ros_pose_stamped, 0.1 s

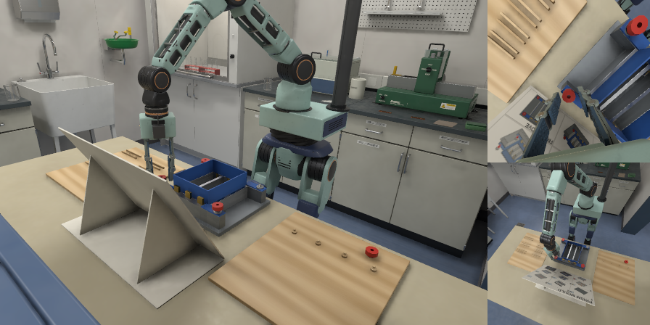R 566 -116 89, 1 1 -100, -84 55 -1, 42. Base. Camera 1103 628 521, -72 -57 -40, -63 77 3
pose: {position: {x: 0.5662, y: -0.1161, z: 0.0887}, orientation: {x: -0.475, y: 0.880, z: 0.002, w: 0.008}}
gripper: {position: 0.0420}
base: {forward: 0.0000, left: 0.0000, turn_left: 0.000}

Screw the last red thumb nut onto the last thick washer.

pose: {position: {x: 0.5662, y: -0.1161, z: 0.0997}, orientation: {x: -0.475, y: 0.880, z: 0.001, w: 0.008}}
base: {forward: 0.0000, left: -0.0001, turn_left: 0.000}
